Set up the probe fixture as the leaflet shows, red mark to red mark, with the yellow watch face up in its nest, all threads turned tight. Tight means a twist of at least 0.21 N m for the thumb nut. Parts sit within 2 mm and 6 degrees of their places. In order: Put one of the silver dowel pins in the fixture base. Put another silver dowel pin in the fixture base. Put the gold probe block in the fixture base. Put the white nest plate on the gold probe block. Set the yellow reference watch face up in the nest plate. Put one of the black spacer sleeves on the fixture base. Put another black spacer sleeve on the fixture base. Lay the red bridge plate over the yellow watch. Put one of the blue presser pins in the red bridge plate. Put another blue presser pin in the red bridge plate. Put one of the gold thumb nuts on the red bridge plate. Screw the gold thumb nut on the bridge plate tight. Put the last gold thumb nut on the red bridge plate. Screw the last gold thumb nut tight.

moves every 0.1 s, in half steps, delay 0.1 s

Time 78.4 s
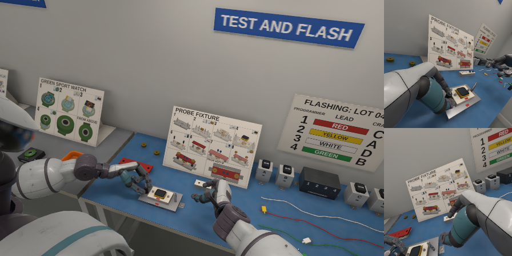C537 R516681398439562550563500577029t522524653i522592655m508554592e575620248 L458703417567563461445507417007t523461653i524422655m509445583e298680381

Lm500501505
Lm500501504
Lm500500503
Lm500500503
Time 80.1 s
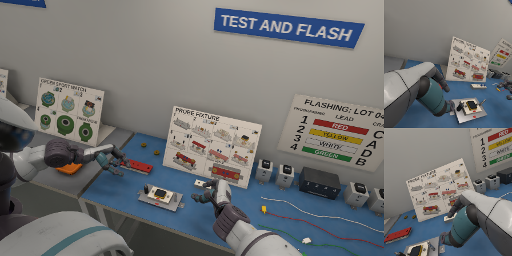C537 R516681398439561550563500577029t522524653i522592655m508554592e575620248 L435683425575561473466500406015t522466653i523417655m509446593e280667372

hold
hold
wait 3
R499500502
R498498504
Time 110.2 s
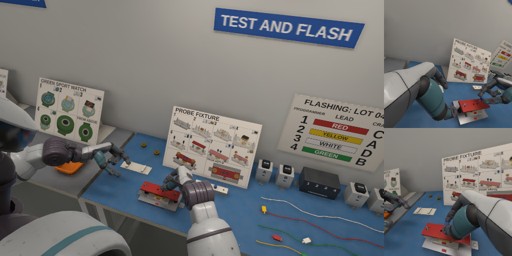C537 R481688411436573522533500595000t521543653i524573655m509555582e537691270 L434681426575561474467500406035t522480653i521404655m509446593e279666372

Rm500500502
Rm500500503
hold
R500500500
hold
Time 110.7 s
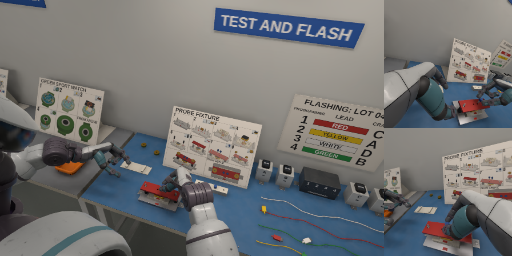C537 R479690411435573522532500595000t522544654i524574655m509555584e536691269 L435681426575561474467500406035t522480653i521404655m509446593e279666372

hold
R499500502496500498500
R497500501493500497500
R497502501
R500504500
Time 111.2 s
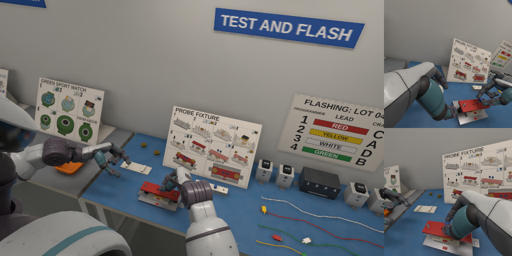C537 R479690411436574519532503595000t522544654i524574655m509555585e536691271 L435681426575561474467500406035t522480653i521404655m509446593e279666372

R500506500
R500504500
R500504500
R500504500
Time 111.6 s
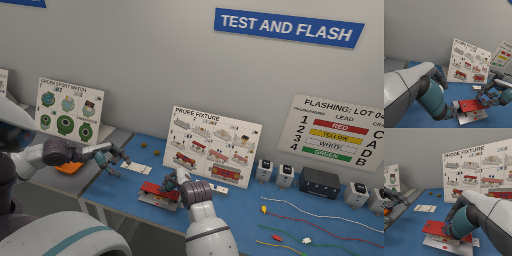C537 R479691411436574519532503595000t522544654i524574655m509555585e536691271 L435681426575561474467500406035t522480653i521404655m509446593e279666372

R500504500
hold
R500502500
hold
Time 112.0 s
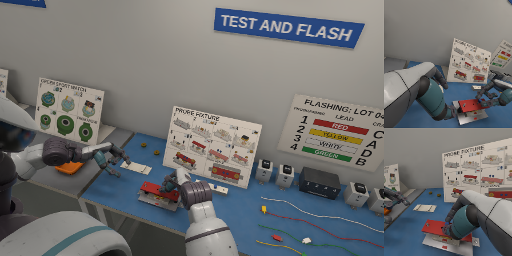C537 R479692411436574519532503595000t522544654i524574655m509555585e536691271 L435681426575561474467500406035t522480653i521404655m509446593e279666372

hold
hold
R500504500
R500508500
R500510500
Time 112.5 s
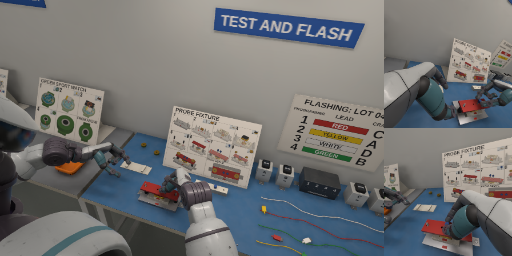C537 R479692411436574519532503595000t522544654i524574655m509555585e536692271 L435681426575561474467500406035t522480653i521404655m509446593e279666372

R500512500
R500510500
R500508500
hold
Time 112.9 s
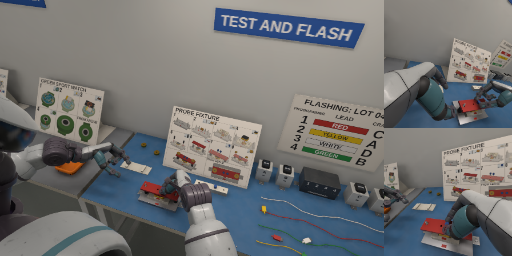C537 R479694411436574519532503595000t522543654i524574655m509555585e535692270 L435681426575561474467500406035t522480653i521404655m509446593e279666372

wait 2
Rt500502499i500497499
Rt500499500i500499500
Ri500501500
hold
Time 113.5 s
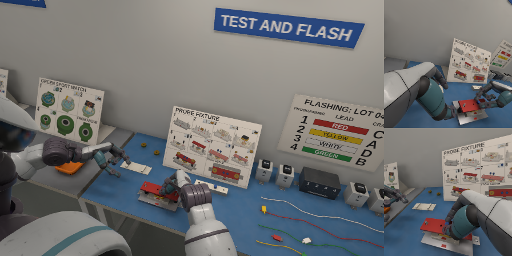C537 R479695411436574519532503595001t522543654i524574655m509555585e535692270 L435681426575561474467500406035t522480653i521404655m509446593e279666372

Rt500499500i500501500
Ri500502500
Rt500494500i499505500
Rt500490499i499507499m500500503
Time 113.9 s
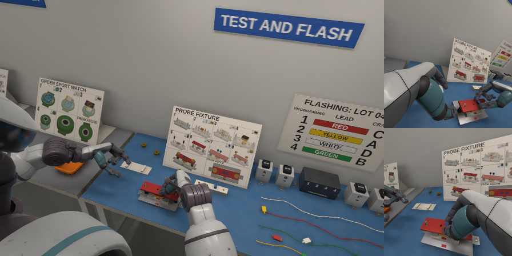C537 R479695411436574519532503595003t522542654i524575656m509555585e535692270 L435681426575561474467500406035t522480653i521404655m509446593e279666372

Rt499490499
Rt500496500i500503500m500501504
Rt500501500m500500503
Rm500500503
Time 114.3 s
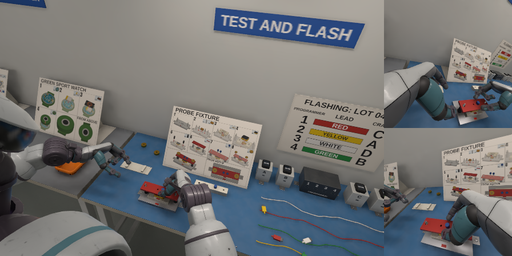C537 R479695411436574519532503595016t521532653i523582655m509555588e535692270 L435681426575561474467500406035t522480653i521404655m509446593e279666372

Ri500499500
Rm500500502
Rm500500502
hold
R505488498m500499502
R516468499
R537450501503504499500
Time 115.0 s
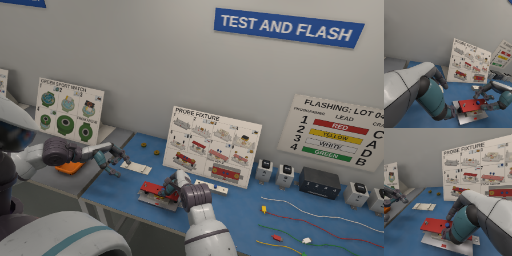C537 R479694411436574519532503595013t522535653i523581655m509555592e535692270 L435681426575561474467500406035t522480653i521404655m509446593e279666372

R559442505503506499500
R580444508502508501500
R593452509504510502500
R599468510504512502500
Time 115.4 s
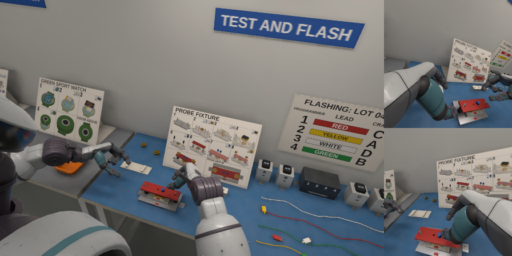C537 R491683412437574523535501593013t522535653i523581655m509554593e542686270 L435681426575561474467500406035t522480653i521404655m509446593e279666372

R602482512502512501500
R604494513500510500500
R606500513500510500500
R604510513502512501500
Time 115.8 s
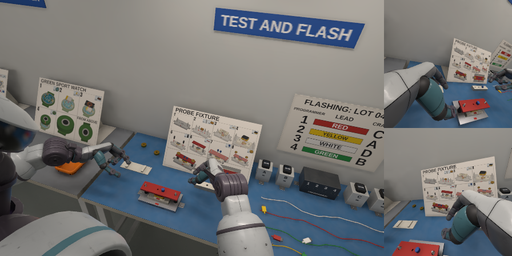C537 R509678414438573528542500591013t522535653i523581655m509554593e548680267 L435681426575561474467500406035t522480653i521404655m509446593e279666372

R601524511502512501500
R594542510500512500500
R588554510500512500500
R571556508500510500500
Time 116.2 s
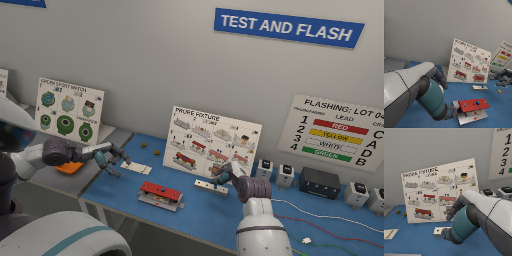C537 R531681416440573533549500587013t522535653i523581655m509554593e550677265 L435681426575561474467500406035t522480653i521404655m509446593e279666372

R550544505500508500500
R531526505
R513512501
R504504500
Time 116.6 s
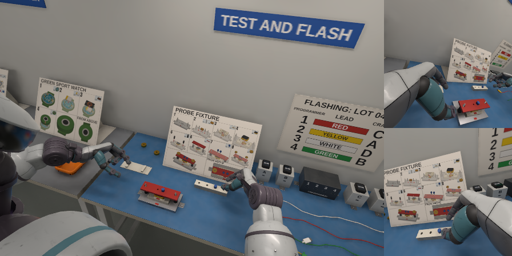C537 R545691418442572537554501584013t522535653i523581655m509554593e549678264 L435681426575561474467500406035t522480653i521404655m509446593e279666372

hold
hold
hold
R484518510502502501500
R469536519
